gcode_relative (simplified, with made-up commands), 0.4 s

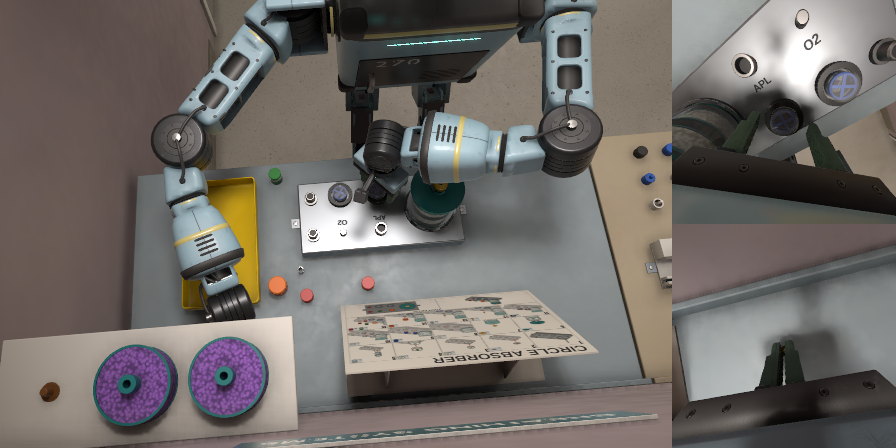R 676 -402 46, 42 1 -91, 1 -100 0, 5. L 319 -105 84, 0 0 -100, -74 -67 0, 65. Base. Camera 736 -205 1133, -31 0 -95, 7 100 -2

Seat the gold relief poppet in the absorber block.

T1 G91 G1 X-58.8 Y65.5 Z19.0 A-0.2 B-0.3 C2.0 S0.5
T2 G91 G1 X-24.8 Y20.7 Z52.9 A-0.1 B-0.1 C4.6 S65.5
